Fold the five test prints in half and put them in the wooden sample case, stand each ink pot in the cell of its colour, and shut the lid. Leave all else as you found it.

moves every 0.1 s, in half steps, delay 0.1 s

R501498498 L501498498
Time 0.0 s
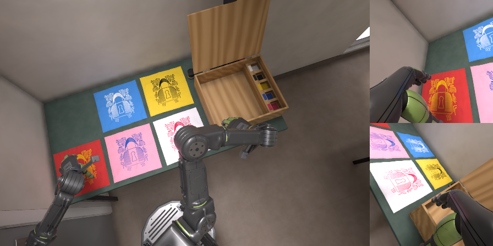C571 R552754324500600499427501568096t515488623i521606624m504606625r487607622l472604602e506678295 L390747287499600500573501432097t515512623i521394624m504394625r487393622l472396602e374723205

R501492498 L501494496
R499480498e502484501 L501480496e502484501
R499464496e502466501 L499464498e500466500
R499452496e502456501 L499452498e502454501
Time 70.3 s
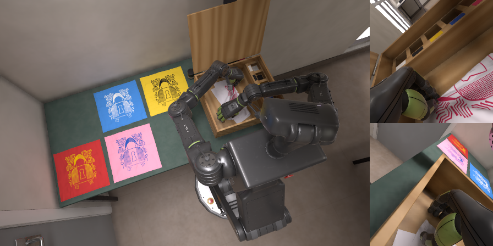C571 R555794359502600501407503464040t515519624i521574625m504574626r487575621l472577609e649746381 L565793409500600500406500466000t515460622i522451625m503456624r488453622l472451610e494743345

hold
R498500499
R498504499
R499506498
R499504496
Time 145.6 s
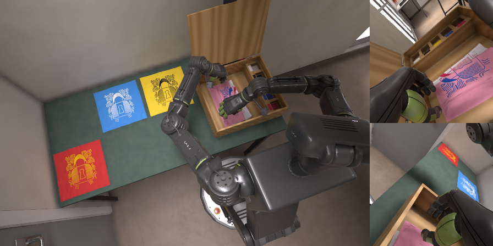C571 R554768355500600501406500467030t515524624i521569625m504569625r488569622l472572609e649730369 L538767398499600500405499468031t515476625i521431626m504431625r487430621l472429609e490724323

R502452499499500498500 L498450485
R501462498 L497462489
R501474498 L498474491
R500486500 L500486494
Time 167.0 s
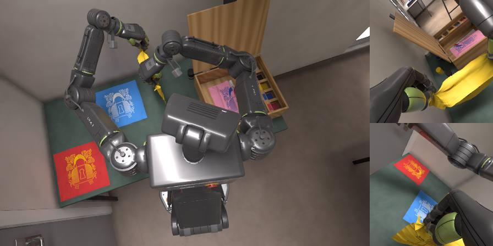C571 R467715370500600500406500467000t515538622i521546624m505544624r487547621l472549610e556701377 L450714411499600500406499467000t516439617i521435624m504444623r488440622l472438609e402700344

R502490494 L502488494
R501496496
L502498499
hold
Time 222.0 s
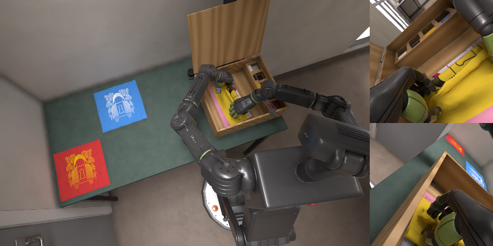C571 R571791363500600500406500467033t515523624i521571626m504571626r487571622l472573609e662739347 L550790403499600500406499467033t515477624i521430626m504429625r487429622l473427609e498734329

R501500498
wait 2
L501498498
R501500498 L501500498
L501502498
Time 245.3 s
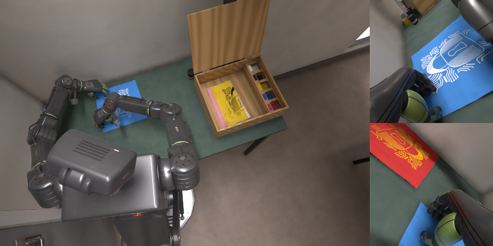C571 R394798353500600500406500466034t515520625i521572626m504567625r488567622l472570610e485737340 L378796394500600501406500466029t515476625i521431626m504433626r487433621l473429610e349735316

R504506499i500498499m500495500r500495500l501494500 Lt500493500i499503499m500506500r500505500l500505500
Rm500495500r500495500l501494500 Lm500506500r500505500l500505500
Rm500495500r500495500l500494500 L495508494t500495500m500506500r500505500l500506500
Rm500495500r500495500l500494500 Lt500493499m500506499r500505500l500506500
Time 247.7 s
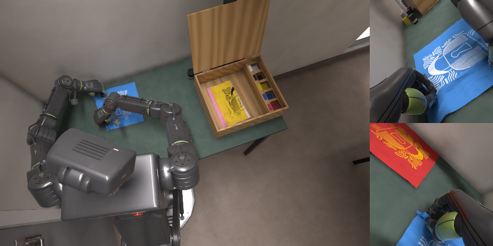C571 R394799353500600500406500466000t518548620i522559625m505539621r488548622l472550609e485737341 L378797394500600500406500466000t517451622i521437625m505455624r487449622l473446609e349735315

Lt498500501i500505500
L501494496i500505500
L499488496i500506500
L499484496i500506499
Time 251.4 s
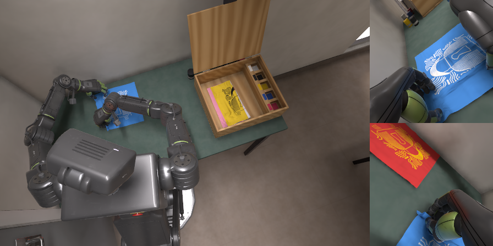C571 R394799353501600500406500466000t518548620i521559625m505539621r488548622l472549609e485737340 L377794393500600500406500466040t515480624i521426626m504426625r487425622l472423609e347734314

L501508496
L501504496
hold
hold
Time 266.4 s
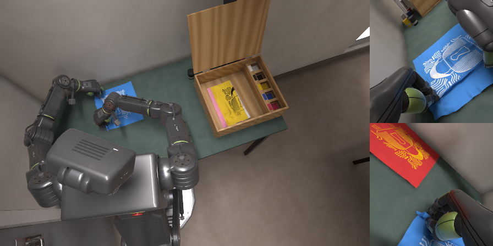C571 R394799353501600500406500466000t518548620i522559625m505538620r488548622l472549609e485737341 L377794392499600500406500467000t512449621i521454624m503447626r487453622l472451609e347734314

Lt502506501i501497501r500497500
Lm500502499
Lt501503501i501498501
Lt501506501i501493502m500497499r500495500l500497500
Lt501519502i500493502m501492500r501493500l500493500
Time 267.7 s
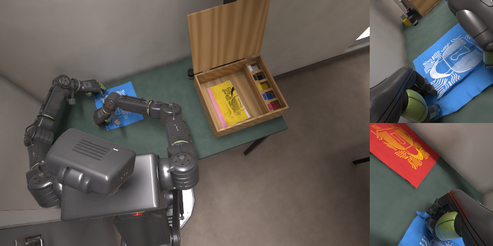C571 R394799353501600500406500466000t518548620i522559625m505538620r488548622l472549609e485737341 L377794392499600500406500467024t514471624i520437628m504428625r488429622l472417610e347734314

Li500493500m500490500r499490500
Li500493500r500491500
Li501493499
Li501493499
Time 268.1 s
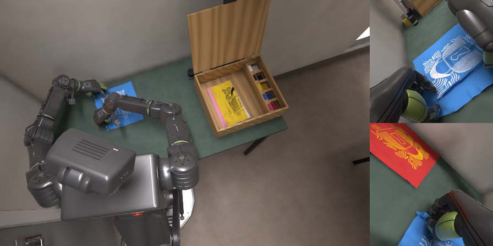C571 R394799353501600500406500466000t518548620i522559625m505538620r488548622l472549609e485737341 L377794392499600500406500467034t514471624i520429628m504417625r488417622l473413609e347734314

L499498496i501493499
L495498490i500494499
L495500490498500499500i500494498
L498502493i500494498
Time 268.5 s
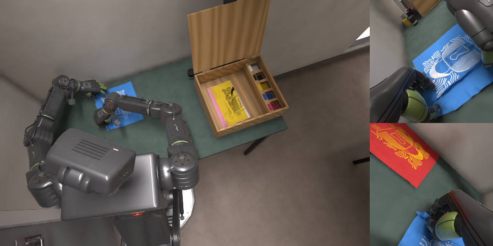C571 R394799353501600500406500466000t518548620i522559625m505538620r488548622l472549609e485737341 L376794392499600500406499467038t514471624i521422627m504416625r488416622l473413609e346734313

L503504497i500496499
L502508499
L502506499
hold
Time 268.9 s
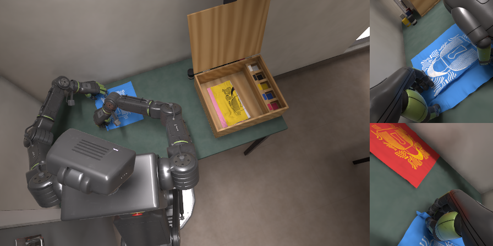C571 R394799353501600500406500466000t518548620i522559625m505538620r488548622l472549609e485737341 L375796391500600499406500467041t514471624i521416625m504416625r488416622l473413609e347735313

hold
hold
L501500498
L501502498
L503504497
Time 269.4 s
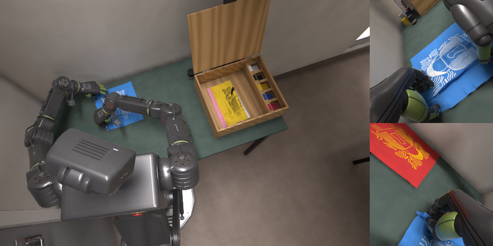C571 R394799353501600500406500466000t518548620i522559625m505538620r488548622l472549609e485737341 L375796391500600499406500467041t514471624i521416625m504416625r488416622l473413609e347735313

L503504497
L503506497
hold
Lt500499500
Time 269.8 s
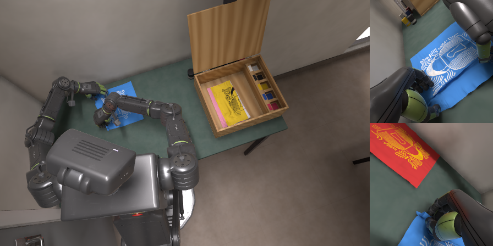C571 R394798353501600500406501466000t518548620i522559625m505538620r488548622l472549609e485737341 L375797391500600500406500467041t514472624i521416625m504417625r488416622l473413609e347735313

Lt501497499
Lt502495499
Lt502493498
L501504496t501498500
Lt499502501
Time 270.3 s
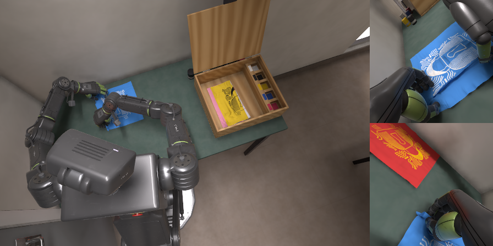C571 R394799353501600500406500466000t518548620i522559625m505538620r488548622l472549609e485737340 L375797391500600500406500467035t516467623i521417625m504417625r488416622l473413609e347735313

Lt498504501
hold
L501506496500500500500t499505501
Lt499506501
L501504496500500500500t499506501
hold
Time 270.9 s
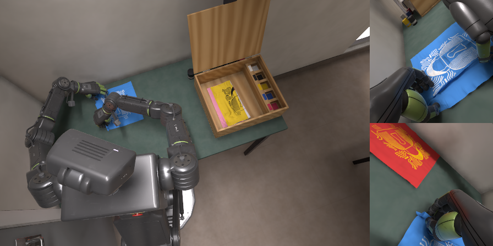C571 R394799353501600500406500466000t518548620i522559625m505538620r488548622l472549609e485737341 L376797391501600500406501467039t515470624i521416625m504417625r488416622l473413609e347736313

hold
Lt500505500
Lt500504500
Lt501503500
Lt501501500
Lt501502500i500502500m500503500r500502500l500502500
Lt499503501i501510501m500508502r499511500l498512502
Lt499500502i502507502m499507503r498509501l498514502
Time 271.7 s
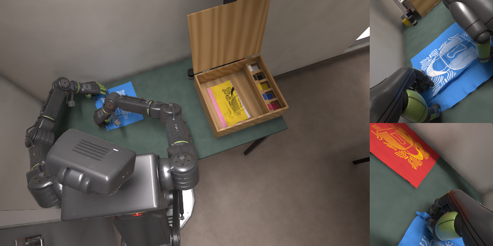C571 R394799353501600500406500466000t518548620i522559625m505538620r488548622l472549609e485737340 L376797391501600500406502467040t515471623i521416625m504417625r488416622l473414609e347736313

Lt500498502i501507502r498509501l499514501
Lt500498501i500507501m500508502r500509501l500513500
Lt500499500i499510500m500510500r501510500l501510499
Li499511499m500510500r501510499l502508499
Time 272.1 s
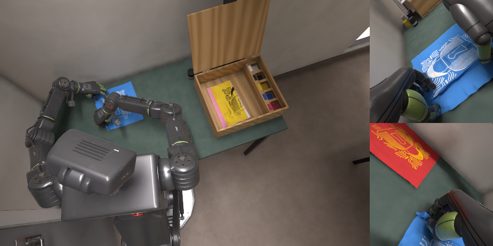C571 R394799353501600500406500466000t518548620i522559625m505538620r488548622l472549609e485737340 L376796391502600501406503467033t515471625i522427627m503421628r486430623l471433611e347736313

Li499511498m500511499r501510498
Li499510498m500512498
Lm500512498
Lm500513498
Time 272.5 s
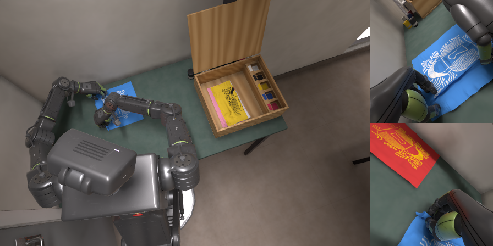C571 R394799353501600500406500466000t518548620i522559625m505538620r488548622l472549609e485737340 L376796391503600501406503467026t514471625i521439626m503423628r487440622l473438610e347736313

Lm500512497
Lm500512497
hold
Lt500502500
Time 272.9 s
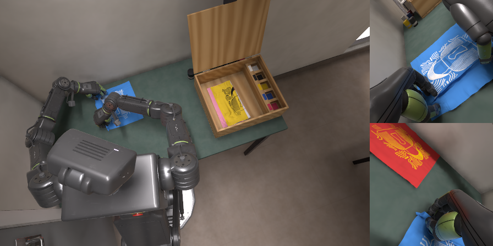C571 R394799353501600500406500466000t518548620i522559625m505538620r488548622l472549609e485737340 L376796391502600501406502467018t514470624i521442625m503433626r488441621l473439610e347736313

L499506496t500505500
Lt499509501
hold
L499504496t500504501
L499502496t500503501
hold
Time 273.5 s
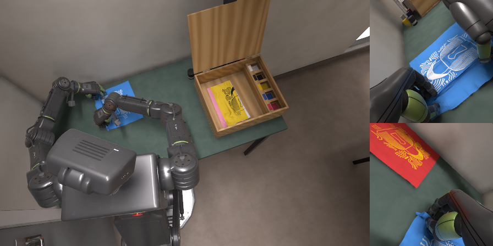C571 R394799353501600500406500466000t518548620i522559625m505538620r488548622l472549609e485737341 L376797391501600500406501467015t514470624i521442625m503438625r488441621l473439610e347736313

Lt500502501
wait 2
Li500501500m501504499r500501500
Lt500504501i500504500m501507500r500504500l500505499
Lm501507501
Lt500503501
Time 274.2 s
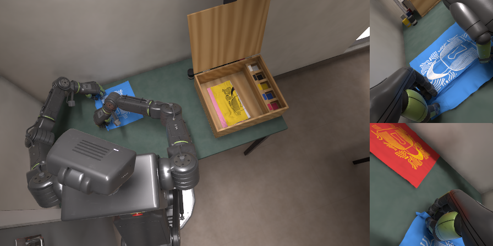C571 R394799353501600500406500466000t518548620i522559625m505538620r488548622l472549609e485737341 L376797391501600500406501467012t514470624i521443626m504444625r488444621l473442609e347736313

L499502496t500502500l500501500
Lt500501500
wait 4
Lt501488499
hold
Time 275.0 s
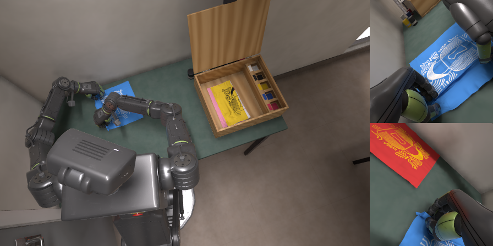C571 R394799353501600500406500466000t518548620i522559625m505538620r488548622l472549609e485737340 L376797391501600500406501467010t514470624i521446625m504445626r488445621l472443609e347736313

hold
Lt500496500
hold
hold
hold
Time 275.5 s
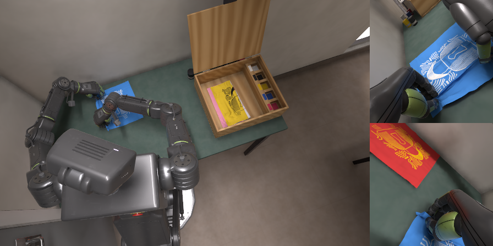C571 R394799353501600500406500466000t518548620i522559625m505538620r488548622l472549609e485737341 L376796391501600500406501467001t515460624i521445625m504444626r488445621l472443609e347736313

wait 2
Lt500496501i500505500m500506500r500504500l500505500
hold
Lt500494500i500507499m500501499r500505500l500505500
Li500505498m500504498r500505500l500504500
Lt501482493i499512496m500507497
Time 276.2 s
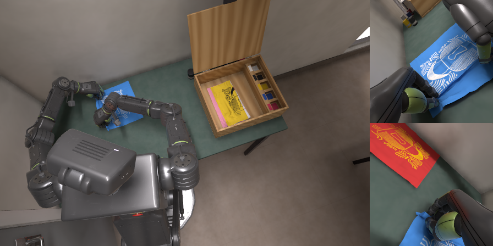C571 R394799353501600500406500466000t518548620i522559625m505538620r488548622l472549609e485737340 L376796391501600500406501467000t515460626i521446627m504446626r487450621l472448609e347736313

Lt503468486i498520492m501512495
Lt504459479i497524489m501514494
Lm501512494
hold
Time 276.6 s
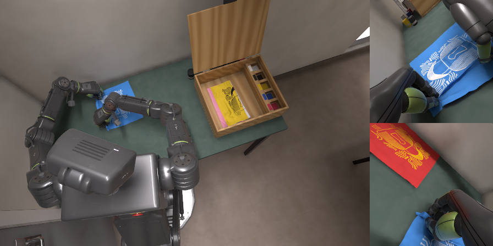C571 R394799353501600500406500466000t518548620i522559625m505538620r488548622l472549609e485737341 L375796391501600500406501467000t516458626i523447626m504452625r488453621l472451609e347735313

hold
R502494499 L503498497t504461480
R502488499 L503494497499500502500
R502478499 L505486497
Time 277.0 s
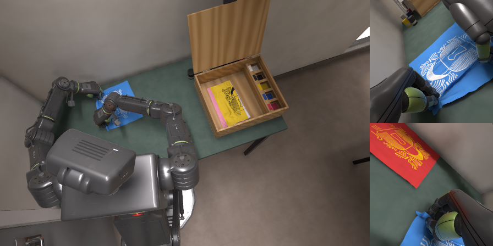C571 R394798353501600500406501466000t518548620i522559625m505538620r488548622l472549609e485737341 L375796391501600500406501467000t515456625i523448626m505451625r488453621l472451609e347735313

R503472497 L509476498499500502500
R505468497 L511468497i496520490m500511495
R507466498 L511466497
R508466500 L511466499m502512494
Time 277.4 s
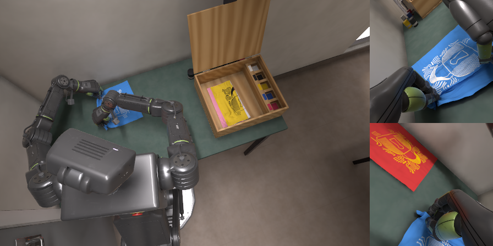C571 R394791353501600500406500466000t518548620i522559625m505538620r488548622l472549609e487735343 L377791391500600500406500467000t513449623i522451625m502452626r488453621l472451609e345734312

R508470500 L511470499t507470483i496520490
R506478500 L509478498
R506486500 L506484500
R504492499 L504490499
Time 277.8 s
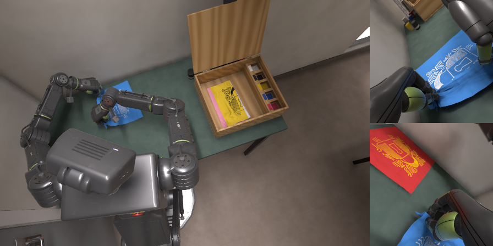C571 R395787353500600500406500466000t518548620i522559625m505538620r488548622l472549609e488733344 L378786391500600500406500467000t513448622i522452625m502452626r488453621l472451609e344733313

hold
hold
hold
hold
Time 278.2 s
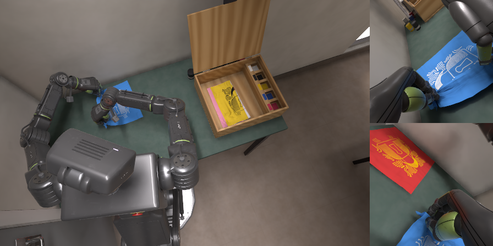C571 R395786354500600500406500466000t518548620i522559625m505538620r488548622l472549609e488733344 L379786391500600500406500467000t513448622i522452625m502452626r488453621l472451609e344732313

hold
R507486498 L506484500
R511474499 L513470500
R516458501502502501500 L518454501
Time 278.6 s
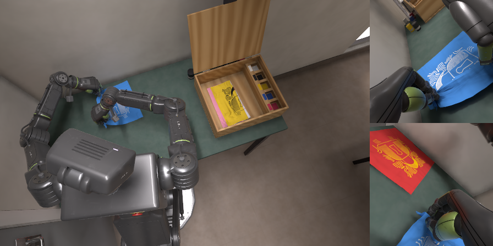C571 R396784354501600500406500466000t518548620i522559625m505538620r488548622l472549609e490732345 L380783391500600500406500467000t513448622i522452625m502452626r488453621l472451609e344732313

R521444500 L522442503
R525432501 L527430502
R523426499e519460520 L527420500
R522422496501500498500 L523418499
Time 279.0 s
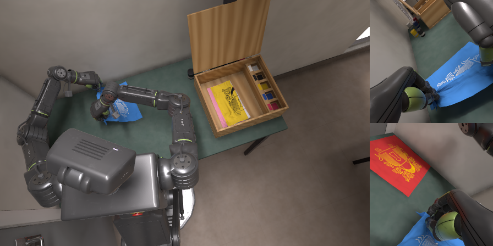C571 R401770354500600501406500467000t518548620i522559625m505538620r488548622l472549609e495726348 L385769392500600500406500467000t513448622i522452625m502452626r488453621l472451609e343727315

R519420493 L518416497
R514420494 L514416494e492462512
R511420491 L511416491
R512418489 L511416491
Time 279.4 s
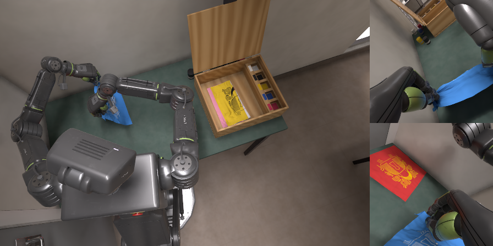C571 R403753353501600501406501467000t518548620i522559625m505538620r488548622l472549609e497717352 L388751391500600500406500467000t513448622i522452625m502452626r488453621l472451609e341720317

R512418489 L512416489
R512418489 L512416487
R512418487 L510416486
R511418485 L510416486
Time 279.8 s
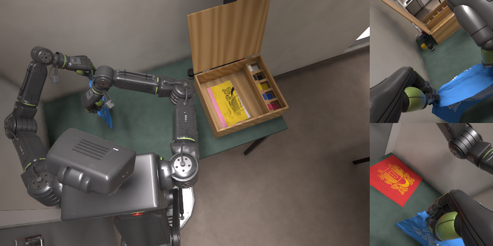C571 R405735351500600501406501467000t518548620i522559625m505538620r488548622l472549609e497708354 L389733389500600500406500467000t513448622i522452625m502452626r488453621l472451609e341713320

R511418485 L511416485
R509424484501500498500e494454505 L511424485
R508434486e497456503 L508434486
R505450489 L505450489
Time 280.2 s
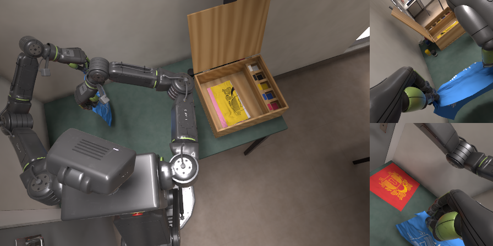C571 R407718348501600501406501467000t518548620i522559625m505538620r488548622l472549609e496698355 L391717386500600500406500467000t513448622i522452625m502452626r488453621l472451609e341705322

R504466493 L504464493
R504482495 L504480495
R503492497
hold
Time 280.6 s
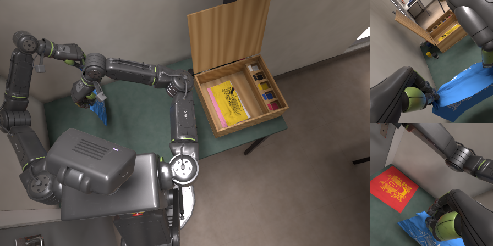C571 R407714347501600501406501467000t518548620i522559625m505538620r488548622l472549609e496696355 L391712385500600500406500467000t513448622i522452625m502452626r488453621l472451609e342703323

hold
hold
hold
hold
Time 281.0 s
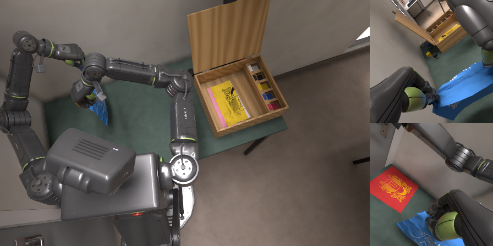C571 R407713347501600501406501467000t518548620i522559625m505538620r488548622l472549609e496696355 L391712385500600500406500467000t513448622i522452625m502452626r488453621l472451609e342703323

L503500497
hold
hold
hold
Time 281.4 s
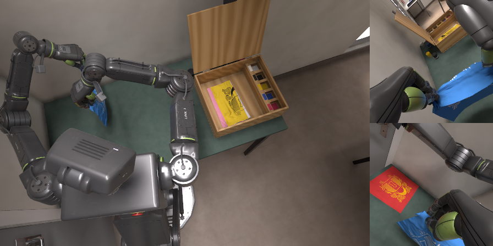C571 R407714347501600501406501467000t518548620i522559625m505538620r488548622l472549609e496696355 L391712385500600500406500467000t513448622i522452625m502452626r488453621l472451609e341703323

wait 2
B500498500
B498492500
B495482500
B492471500
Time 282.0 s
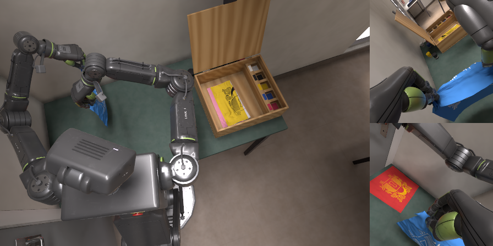C571 R408714347501600501406501467000t518548620i522559625m505538620r488548622l472549609e497696355 L392712385500600500406500467000t513448622i522452625m502452626r488453621l472451609e343703322

B489461500
B487452500
B485446500
B484441500
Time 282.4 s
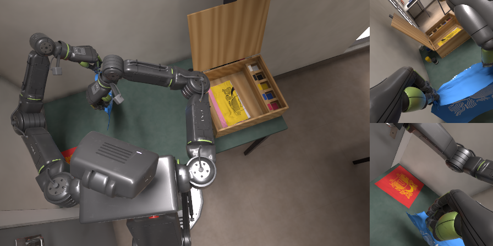C571 R425713344501600501406501467000t518548620i522559625m505538620r488548622l472549609e515696352 L409712383500600500406500467000t513448622i522452625m502452626r488453621l472451609e360703320

B483438500
B483436500
L501498498 B482437500
B483439500
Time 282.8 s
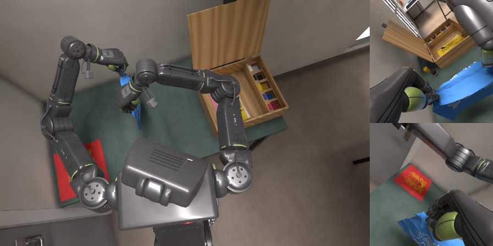C571 R452714341501600501406501467000t518548620i522559625m505538620r488548622l472549609e541696349 L437712379500600500406500467000t513448622i522452625m502452626r488453621l472451609e387703316

B485444500
B487450500
B488458500
B491466500
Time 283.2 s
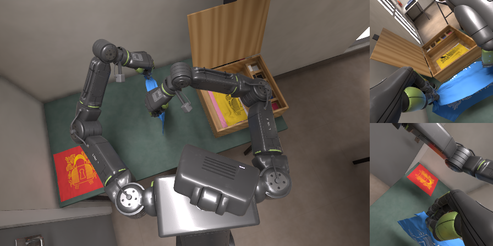C571 R479713337500600501406501467000t518548620i522559625m505538620r488548622l472549609e567696345 L463712375500600500406500467000t513448622i522452625m502452626r488453621l472451609e412703313

B494476500
B496487500
R494500498 B499494500
B502490500
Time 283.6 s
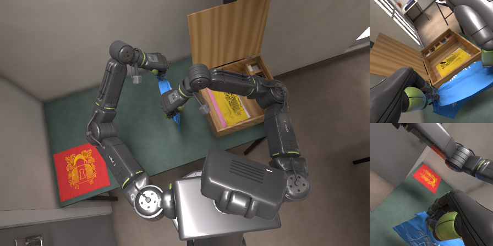C571 R491713336500600501406501467000t518548620i522559625m505538620r488548622l472549609e578696343 L475712374499600500406499467000t513448622i522452625m502452626r488453621l472451609e424703311

B505479501
B507466501
B509455500
B510446499
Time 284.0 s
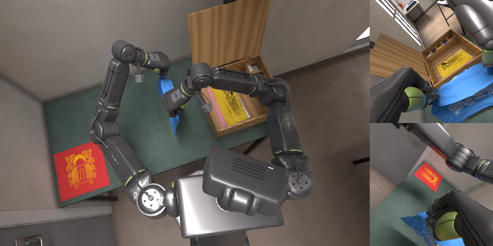C571 R495714338502600501406502467000t518548620i522559625m505538620r488548622l472549609e587696346 L479713376501600500406501466000t513448622i522452625m502452626r488453621l472451609e432703314

B511441499
B512440500
B512441500
B511444500
